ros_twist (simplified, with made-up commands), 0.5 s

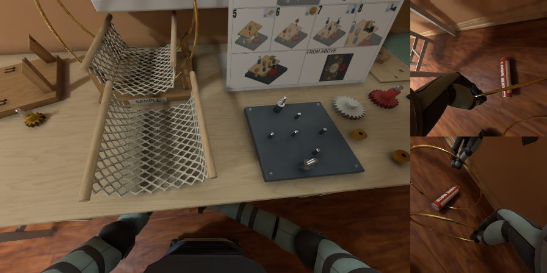R 428 -31 286, -23 -8 -97, 94 23 -25, 0, tips 12 47 100, 17 35 102, 4 38 105. L 492 145 287, -32 -35 -88, -25 -87 43, 0, tips 9 -42 102, 17 -40 104, 3 -44 106. Base. Head 0 32. Camera 325 0 1063, 49 0 -87, 0 -100 0

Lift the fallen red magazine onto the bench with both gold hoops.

right_twist: {linear: {x: -0.009, y: 0.109, z: -0.004}, angular: {x: 0.04, y: -0.06, z: -0.19}}
right_gripper: {position: 0.000}
right_thumb: {thumb_x: 0.000, thumb_y: 0.000, thumb_z: 0.000}
right_index: {index_x: 0.000, index_y: 0.000, index_z: 0.000}
right_middle: {middle_x: 0.000, middle_y: 0.000, middle_z: 0.000}
left_twist: {linear: {x: 0.000, y: 0.001, z: 0.000}, angular: {x: 0.00, y: 0.00, z: 0.00}}
left_gripper: {position: 0.000}
left_thumb: {thumb_x: 0.000, thumb_y: 0.000, thumb_z: 0.000}
left_index: {index_x: 0.000, index_y: 0.000, index_z: 0.000}
left_middle: {middle_x: 0.000, middle_y: 0.000, middle_z: 0.000}
cmd_vel: {linear: {x: 0.000, y: 0.000}, angular: {z: 0.000}}
head: {pan: 0.00, tilt: 0.00}
